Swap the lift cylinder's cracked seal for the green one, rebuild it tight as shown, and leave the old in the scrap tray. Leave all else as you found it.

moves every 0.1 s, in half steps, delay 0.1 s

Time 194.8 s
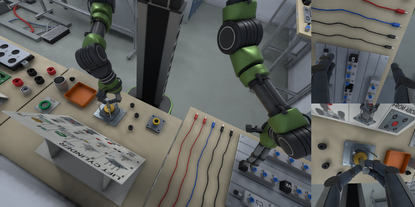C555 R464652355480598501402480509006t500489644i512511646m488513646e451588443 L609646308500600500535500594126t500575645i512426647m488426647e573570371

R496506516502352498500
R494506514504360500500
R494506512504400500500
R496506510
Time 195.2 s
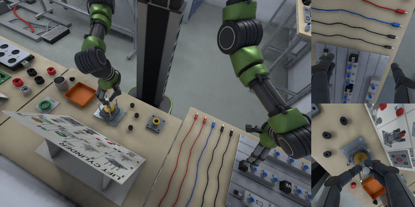C555 R463652356486598485429480433006t500489644i512511646m488513646e451587439 L609646308500600500535500594126t500575645i512426647m488426647e573570371

hold
hold
hold
R496502504t500510496i500490496m500489496
R496500502t500504499i500496499m500496499
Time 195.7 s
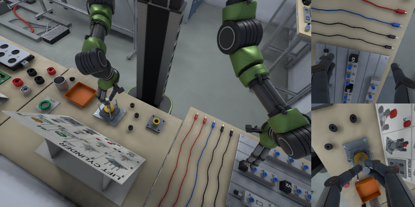C555 R463652357489598484439481423006t500489644i512511646m488513646e452587438 L609646308500600500535500594126t500575645i512426647m488426647e573570371

R494498502t500499500i500501500m500501500
R496496502500508500500t500498500i500502500m500502500
R496496500500548500500t500497500i500503500m500503500
R500494498500596500500t500496500i500504500m500504500
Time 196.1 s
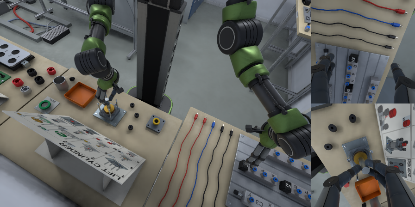C555 R463651356488598485437481425010t500486644i512513647m488515647e452587438 L609646308500600500535500594126t500575645i512426647m488426647e573570371

R500494496500630500500t500492501i500510500m500507500
R502496496500644500500t500492501i500508500m500505500
R502498496500646500500t500495501i500505500
R500498498500648498500
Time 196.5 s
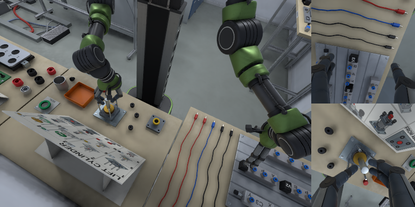C555 R463651355480598498403480487025t500478645i512521647m488521647e451588440 L609646308500600500535500594126t500575645i512426647m488426647e573570371

R498498496498648498500
R496498496498648500500
R494500498498648500500
R494498498498638500500
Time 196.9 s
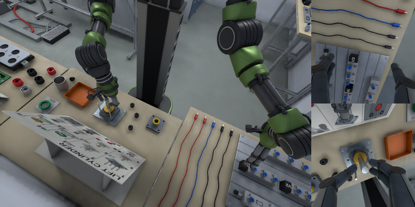C555 R463651355486598514429480567027t500477646i512521647m488521647e451589445 L609646308500600500535500594126t500575645i512426647m488426647e573570371

R498498500496598500500
R500498500496552500500
hold
hold
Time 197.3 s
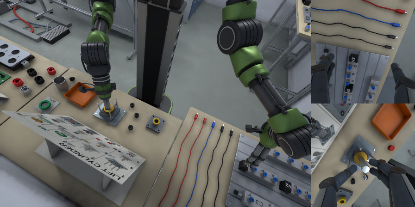C555 R462651354495598518473481594027t500477646i512521647m488521647e451589447 L609646308500600500535500594126t500575645i512426647m488426647e573570371

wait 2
R498500502t500505500i500495500m500495500
R496502502
Rt500505500i500495500m500495500
Rt500505500i500495500m500495500
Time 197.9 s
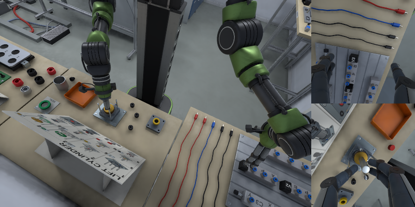C555 R462651354495598518474481595020t500481646i512518647m488518647e451589447 L609646308500600500535500594126t500575645i512426647m488426647e573570371

Rt500505500i500495500m500495500
Rt500505500i500495500m500500499
Rt500505500i500495500m500501500
R500500504502492500500t500503499i500498499m500496499
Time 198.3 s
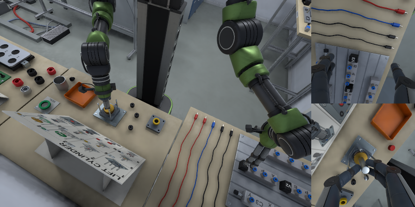C555 R462651354495598518474481595011t500486646i512513647m488515647e451589447 L609646308500600500535500594126t500575645i512426647m488426647e573570371

R502502504502452500500t500508496i500493497m500489497
R504506506502404500500t500512494i500490495m500487496
R506506508500370500500m500489496
R506506510498356500500t500512494i500490496m500489496
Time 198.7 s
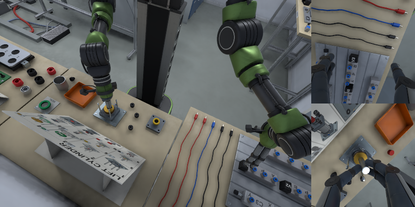C555 R462651355490598518452480586007t500488645i512512646m488514646e451589446 L609646308500600500535500594126t500575645i512426647m488426647e573570371

R506506512500352498500t500514494i500489496m500487495
R504506514500352498500t500515493i500488495m500486494
R500504514502352498500t500515493i500488495m500485494
R498504516502352498500
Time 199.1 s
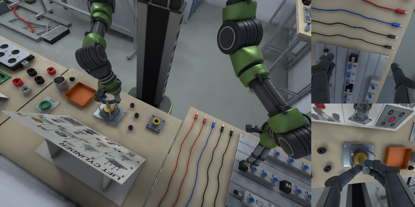C555 R463652355480598503404480520006t500489644i512511646m488513646e451588443 L609646308500600500535500594126t500575645i512426647m488426647e573570371

R496504516502352500500
R496506514502360500500
R496506512504400500500
R498504510
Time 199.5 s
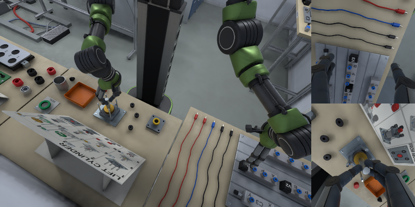C555 R463652356485598486423479440006t500489644i512511646m488513646e451587440 L609646308500600500535500594126t500575645i512426647m488426647e573570371

R498504508504482500500
hold
hold
hold
